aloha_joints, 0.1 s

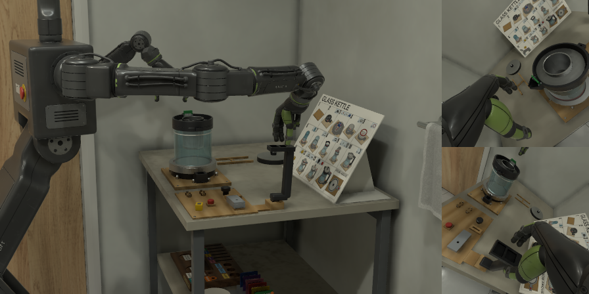R joints 88 33 -88 36 126 -83 -77, 608 -275 200, -6 2 -100, 20 98 1, 48, tips 15 16 124, 24 78 125, 6 78 125, -10 40 66, -21 39 60. L joints 48 50 -24 110 61 -92 15, 498 274 249, -2 2 -100, -94 35 3, 82, tips 15 2 125, 24 -96 125, 6 -95 126, -10 -40 66, -21 -39 59. Torso joints 454. Base. Camera -401 -1772 623, 46 86 -24, 88 -47 0
[0.840, 0.873, -0.417, 1.925, 1.072, -1.611, 0.255, 0.86, 0.015, 0.002, 0.125, 0.024, -0.096, 0.125, 0.006, -0.095, 0.126, -0.010, -0.040, 0.066, -0.021, -0.039, 0.059, 1.543, 0.584, -1.543, 0.627, 2.196, -1.455, -1.346, 0.50, 0.015, 0.016, 0.124, 0.024, 0.078, 0.125, 0.006, 0.078, 0.125, -0.010, 0.040, 0.066, -0.021, 0.039, 0.060, 0.454, 0.000, 0.000, 0.000]

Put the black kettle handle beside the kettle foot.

[0.840, 0.873, -0.417, 1.925, 1.071, -1.611, 0.256, 0.85, 0.015, 0.002, 0.125, 0.024, -0.096, 0.125, 0.006, -0.095, 0.126, -0.010, -0.040, 0.066, -0.021, -0.039, 0.060, 1.516, 0.598, -1.536, 0.658, 2.191, -1.427, -1.345, 0.50, 0.015, 0.015, 0.124, 0.024, 0.078, 0.125, 0.006, 0.078, 0.125, -0.010, 0.040, 0.066, -0.021, 0.039, 0.060, 0.454, 0.000, 0.000, 0.000]
